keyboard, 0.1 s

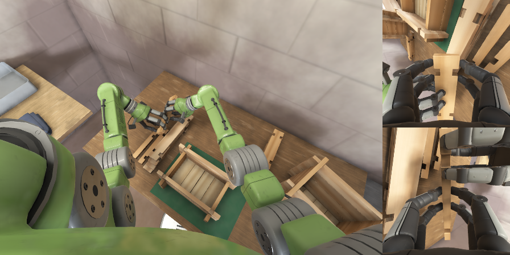R -107 704 477, -69 70 15, -68 -71 17, 8, tips 19 -11 146, 18 13 146, -18 13 146, -18 -11 146. L -140 707 411, 69 71 -16, -69 71 16, 47, tips 18 32 146, 18 -32 146, -18 -31 147, -18 32 147. Base. Head 13 60. Camera 831, 0 87 49, 100 0 0

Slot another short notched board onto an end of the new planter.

R> x8 L> a3 r3 w1 z3 middle 0 -3 0
